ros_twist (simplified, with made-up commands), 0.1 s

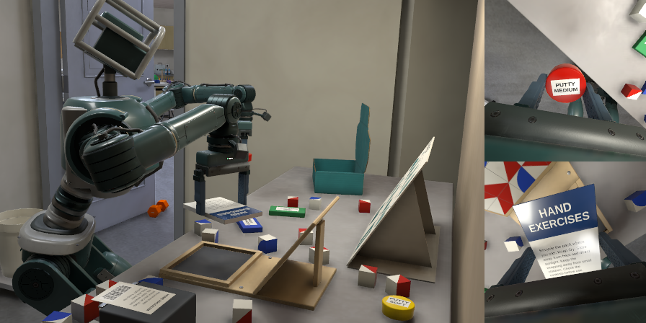R 311 -317 913, 0 -1 -100, -83 -56 0, 104. L 421 304 907, 0 0 -100, 1 -100 0, 59. Base. Camera 236 -1364 1218, 11 97 -19, 99 -11 3

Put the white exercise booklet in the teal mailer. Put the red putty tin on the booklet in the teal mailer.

right_twist: {linear: {x: 0.084, y: 0.222, z: 0.000}, angular: {x: 0.00, y: 0.01, z: -0.32}}
right_gripper: {position: 0.097}
left_twist: {linear: {x: 0.000, y: 0.000, z: 0.000}, angular: {x: 0.00, y: 0.00, z: 0.00}}
left_gripper: {position: 0.053}
cmd_vel: {linear: {x: 0.000, y: 0.000}, angular: {z: 0.00}}
